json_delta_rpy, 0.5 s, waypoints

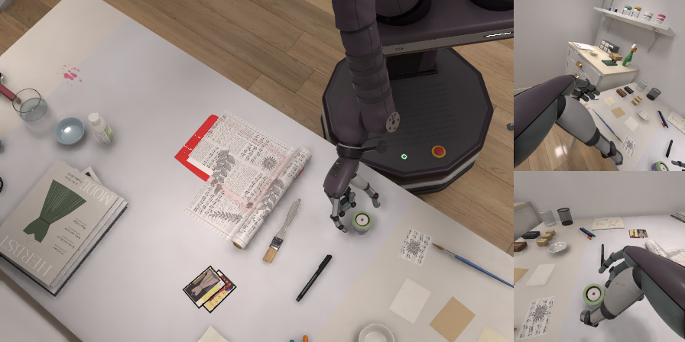R 617 -337 815, 54 33 -78, 51 -86 -1, 55, tips 15 -7 140, 15 91 140, 7 35 79, -9 32 70, -22 32 62. L 603 16 1021, 34 -74 -58, -91 -42 -1, 114, tips 15 24 137, 21 -109 141, 4 -109 141, -13 -110 136, -28 -111 118. Camera 1136 -549 2209, -44 -1 -90, 12 99 -7

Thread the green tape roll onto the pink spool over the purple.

{"right": {"position": {"x": -51.9, "y": -53.7, "z": 62.5}, "rotation": {"roll": 0.0, "pitch": 0.1, "yaw": 0.1}, "grip": 0.50, "thumb": {"thumb_x": 0.2, "thumb_y": -1.1, "thumb_z": -0.1}, "index": {"index_x": 0.0, "index_y": 1.1, "index_z": -0.1}, "middle": {"middle_x": 0.0, "middle_y": 0.1, "middle_z": -0.3}, "ring": {"ring_x": 0.0, "ring_y": 0.0, "ring_z": -0.3}, "little": {"little_x": 0.0, "little_y": 0.0, "little_z": -0.1}}, "left": {"position": {"x": -0.2, "y": 0.3, "z": 0.0}, "rotation": {"roll": 0.0, "pitch": -0.1, "yaw": 0.0}}}
